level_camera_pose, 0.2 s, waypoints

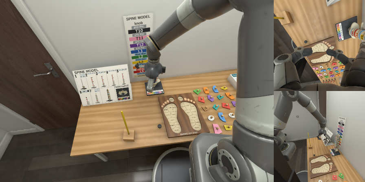R 52 585 514, -1 100 -4, 32 4 95, 41, tips 0 -33 158, 30 125 157, 0 31 160, -30 125 157. Base. Camera 858, -6 77 63, 100 8 0
R513646379499600496532504595041t500500500i500500500m500500500r500500500 B500500500

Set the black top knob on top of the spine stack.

R513651371501600496493504600041i500499500r500499501
